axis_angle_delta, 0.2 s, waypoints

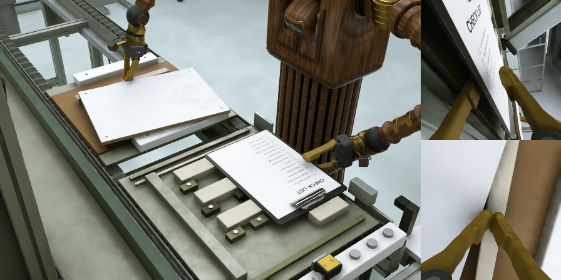R 581 -333 980, 26 -2 -97, -9 -100 0, 0. L 382 328 957, 96 -26 -12, 12 -3 99, 26. Camera 1177 1018 1784, -46 -66 -59, -82 57 0

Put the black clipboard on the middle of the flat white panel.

right position: -0.2 -0.2 0.7; rotation: 0.96 0.22 0.16 0.1
left position: 0.0 0.0 -0.1; gripper: 0.0
